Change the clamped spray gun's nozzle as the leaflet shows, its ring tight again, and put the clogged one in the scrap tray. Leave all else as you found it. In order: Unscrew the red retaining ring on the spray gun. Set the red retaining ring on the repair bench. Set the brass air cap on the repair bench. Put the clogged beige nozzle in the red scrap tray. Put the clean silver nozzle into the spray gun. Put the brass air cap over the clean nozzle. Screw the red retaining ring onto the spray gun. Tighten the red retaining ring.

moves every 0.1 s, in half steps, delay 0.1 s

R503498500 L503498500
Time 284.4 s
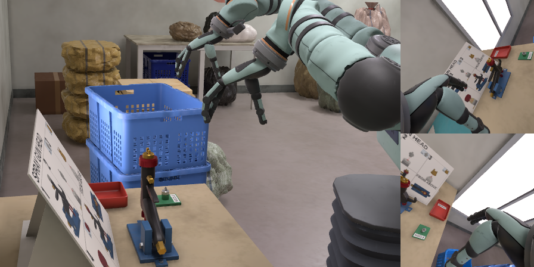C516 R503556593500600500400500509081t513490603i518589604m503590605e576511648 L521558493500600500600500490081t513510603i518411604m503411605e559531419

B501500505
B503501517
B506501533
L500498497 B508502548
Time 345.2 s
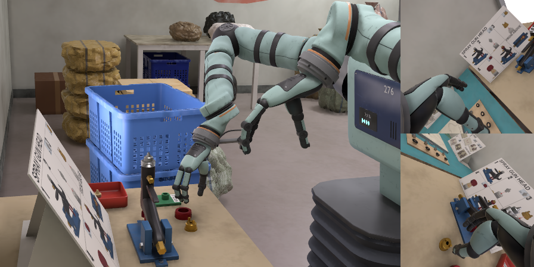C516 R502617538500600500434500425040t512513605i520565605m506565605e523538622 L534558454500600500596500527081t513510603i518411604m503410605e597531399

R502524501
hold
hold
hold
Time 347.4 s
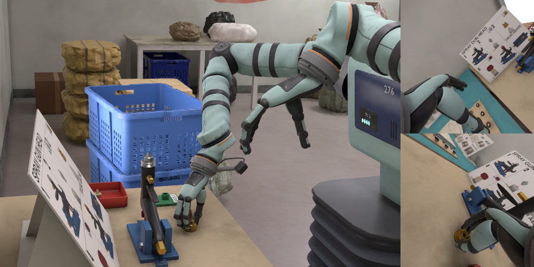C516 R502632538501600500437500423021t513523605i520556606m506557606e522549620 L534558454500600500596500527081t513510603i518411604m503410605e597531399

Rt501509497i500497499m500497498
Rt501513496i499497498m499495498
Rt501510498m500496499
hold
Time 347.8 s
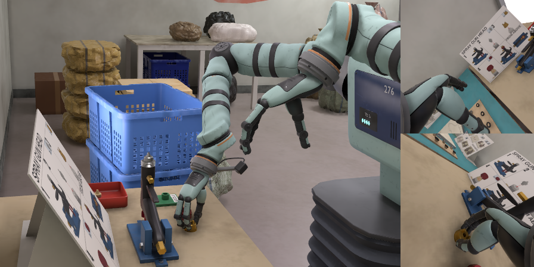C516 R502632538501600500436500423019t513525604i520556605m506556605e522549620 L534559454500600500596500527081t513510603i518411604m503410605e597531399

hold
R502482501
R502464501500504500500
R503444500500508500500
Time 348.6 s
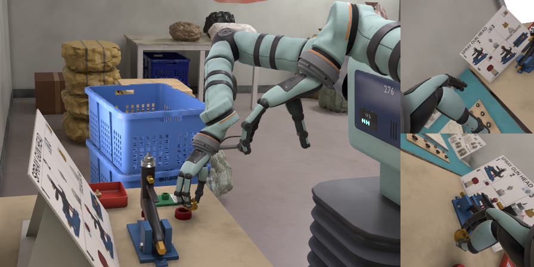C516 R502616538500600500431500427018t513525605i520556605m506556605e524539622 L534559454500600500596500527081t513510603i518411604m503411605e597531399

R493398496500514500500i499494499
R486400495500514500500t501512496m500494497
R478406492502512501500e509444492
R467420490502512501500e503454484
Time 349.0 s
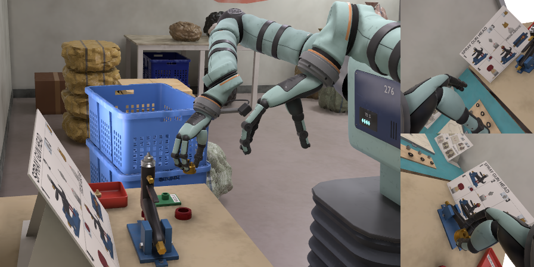C516 R500594538500600500424500435018t513526605i520555605m505556605e527526624 L534559454500600500596500527081t513510603i518411604m503410605e597531399

R457438486500512500500e496474480
R442464481500510500500
R433486479500510500500
R436498482500510500500
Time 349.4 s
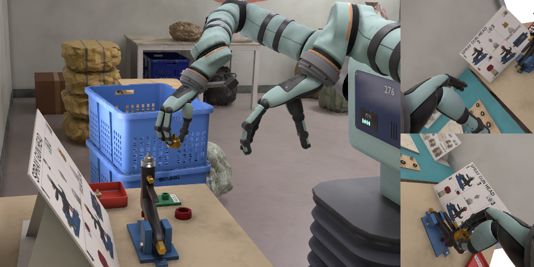C516 R490581535500600500419500442018t513526604i520556605m505556605e526520619 L534559454500600500596500527081t513510603i518411604m503411605e597531399

R448508484502508501500
R468518491500506503500
R489524498499504502500
R499516502
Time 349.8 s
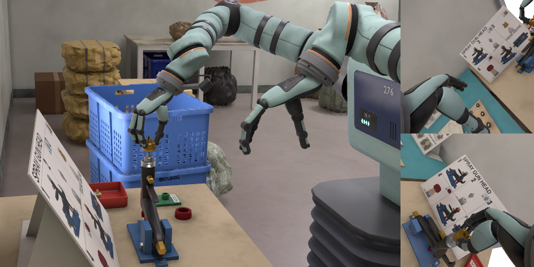C516 R479583531501600501415501447018t513526604i520556605m505556605e522522612 L534559454500600500596500527081t513510603i518411604m503411605e597531399

hold
hold
hold
R503500500
R503504500
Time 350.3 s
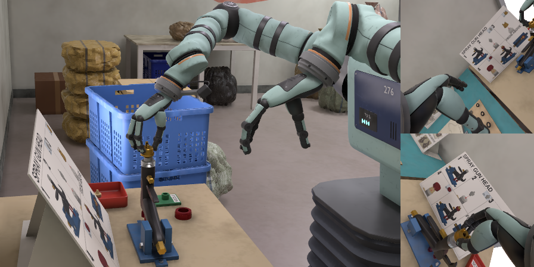C516 R478586531501600500415501447018t513526604i520556605m505556605e521523612 L534558454500600500596500527081t513510603i518411604m503410605e597531399

R503508500
R504508501
R503508503
R502510501
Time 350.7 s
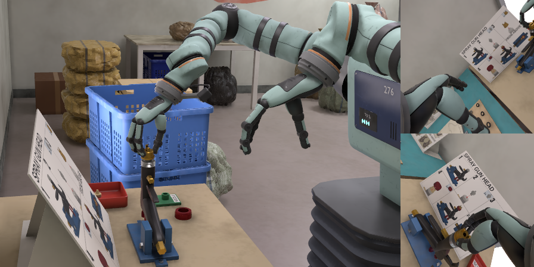C516 R478588531501600500415501448018t513526604i520555605m505556605e521524612 L534559454500600500596500527081t513510603i518411604m503410605e597531399

hold
R503500500
hold
hold
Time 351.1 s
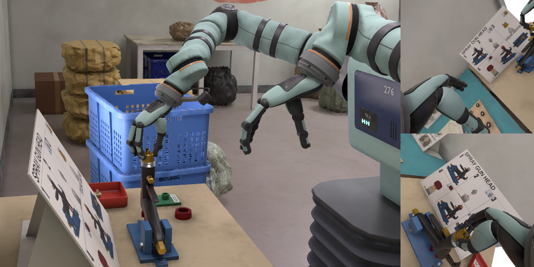C516 R478589531501600500415500448018t513525604i520555605m505556605e520525612 L534558454500600500596500527081t513510603i518411604m503410605e597531399

Rt500508498i499495499m500496499
R502498501500498500500t500503500i500498500m500499500
Rt500499500i500501500m500501500
Rt500499500i500502500m500501500
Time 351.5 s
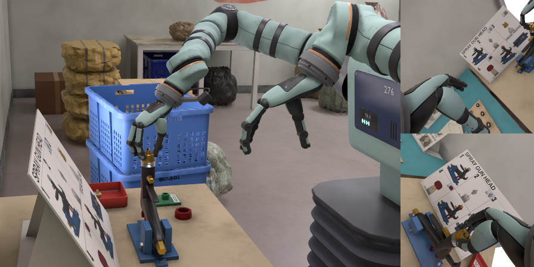C516 R478589531501600500415500447018t513525604i520555606m505556605e520525612 L534559454500600500596500527081t513510603i518411604m503410605e597531399

Rt500499500i500502500m500502500
Rt500498500i500503500m500503500
Rt500493500i500506500m500506500
Rt500488500i500509500m500510500
Rt500490500m500507500
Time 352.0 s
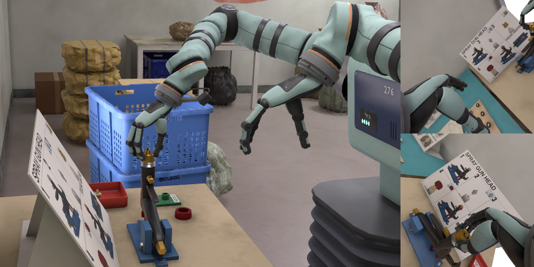C516 R478589531501600500415501447025t513521605i520559606m505560605e521525612 L534559454500600500596500527081t513510603i518411604m503410605e597531399

Rt500494500
hold
R502488501t500497500i500503500m500502500
R502470501t500494500i500506500m500505500
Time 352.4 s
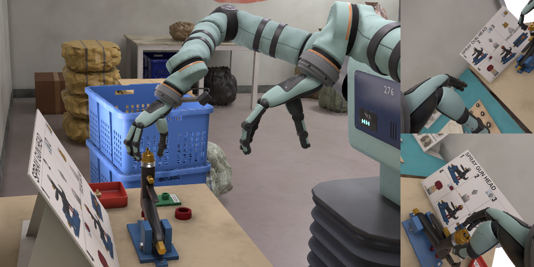C516 R478589531501600500415501447042t512512605i520566606m505567605e521525612 L534558454500600500596500527081t513510603i518411604m503410605e597531399

R506460505
R514462515500498500500
R525470530500496500500
R539480550500496500500
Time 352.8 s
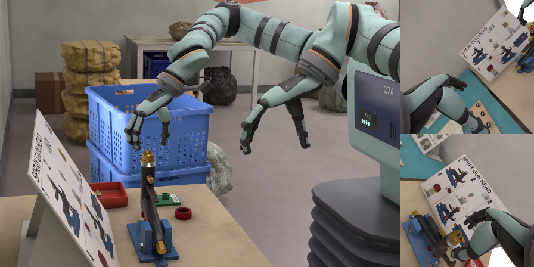C516 R480582532501600500416500446052t512507605i521572606m505571605e523522614 L534559454500600500596500527081t513510603i518411604m503410605e597531399

R550490562500494500500
R551498566500494500500
R550514562501494498500
R542538552501494498500
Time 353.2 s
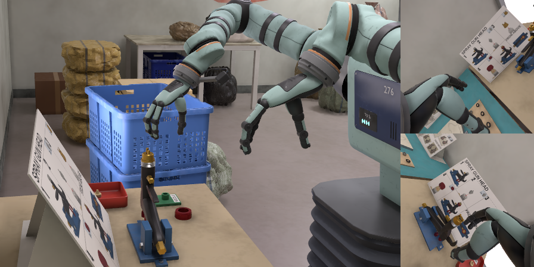C516 R489580544499600500418499443053t512507605i521572606m505572605e532520627 L534558454500600500596500527081t513510603i518411604m503410605e597531399

R531560540501494498500
R523582528501494498500
R515594519500492500500
R512598513500492500500e483542496
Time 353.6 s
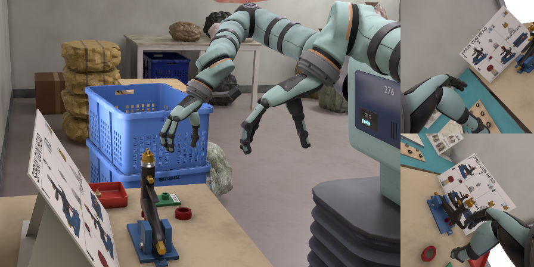C516 R496593553500600500421500439053t512506605i521572606m505572605e537525635 L534558454500600500596500527081t513510603i518411604m503410605e597531399

R509594508500494500500e476540487
R506588502500494500500e476546485
R504576501500494500500
R503556500
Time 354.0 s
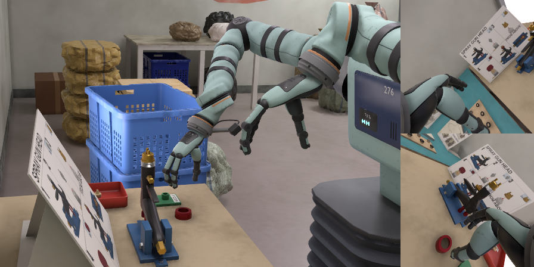C516 R497617555500600500424501434053t512506605i521572606m505572605e532537633 L534558454500600500596500527081t513510603i518411604m503410605e597531399

R502536501500498500500
R502514501
hold
hold
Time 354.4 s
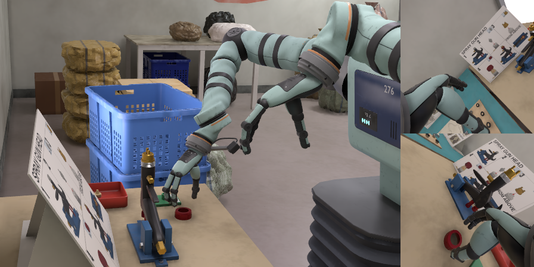C516 R497624555501600500426501433053t512506605i521572606m505572605e531540632 L534559454500600500596500527081t513510603i518411604m503410605e597531399

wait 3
R501496498
hold
hold
R501516498
R501534498
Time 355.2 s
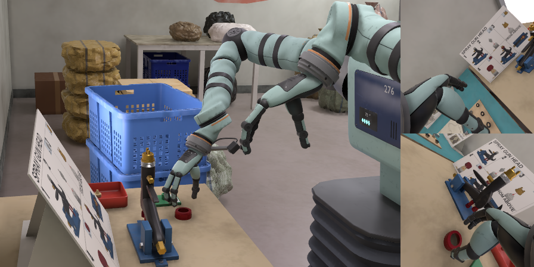C516 R497624555501600500425501433053t512506605i521572606m505572605e530540632 L534559454500600500596500527081t513510603i518411604m503410605e597531399

R503538500
R502532501
R502518501
hold
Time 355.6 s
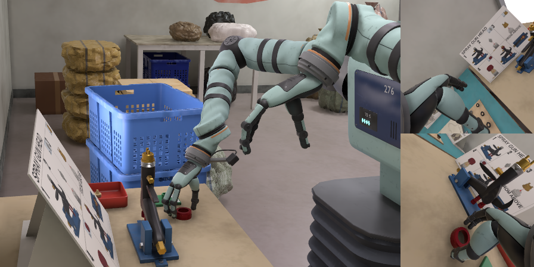C516 R497633555501600500426501433053t512506605i521572606m505572605e529547630 L534559454500600500596500527081t513510603i518411604m503410605e597531399

hold
Rt500502500i499498500m500497501
Rt500505500i499496500m500495501
Rm500495500
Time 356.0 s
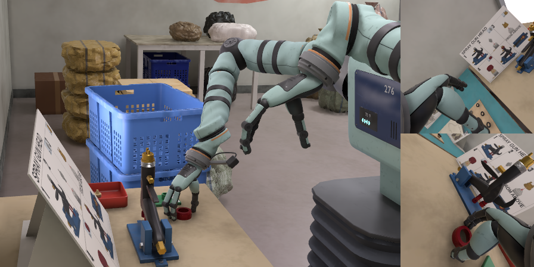C516 R497633555501600500425501433050t512508605i520571606m505570606e529547630 L534558454500600500596500527081t513510603i518411604m503410605e597531399

Ri500496500m500494500
Rt500504500i500496500m500494500
Rt500504500i500495500m500495500
Rt500504500i500495500m500494500
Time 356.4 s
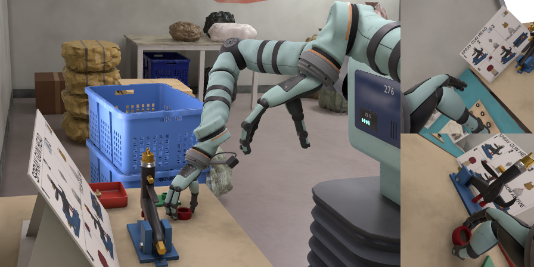C516 R497633555501600500425501433040t512512605i520566606m505563606e529547630 L534559454500600500596500527081t513510603i518411604m503410605e597531399

Rt500504500i500494500m500494500
Rt500499500i500494500m500499500
Ri500494499
Rt500505499i500498499m500496498
